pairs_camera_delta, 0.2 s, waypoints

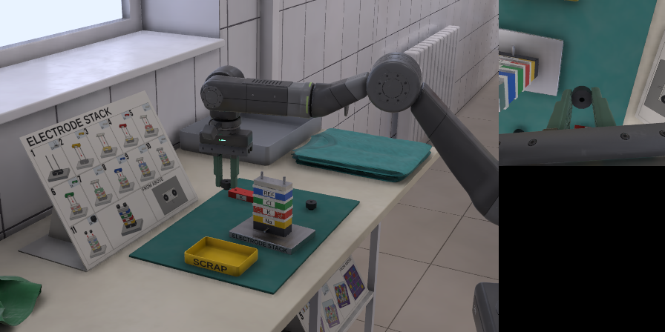R -52 35 1678, 0 94 35, -96 -10 27, 24. Camera 739, 0 -94 -35

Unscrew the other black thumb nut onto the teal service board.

position x=-14 y=+34 z=+22 rotation rx=-0.1 ry=+13.1 rz=+5.1 grip=-6
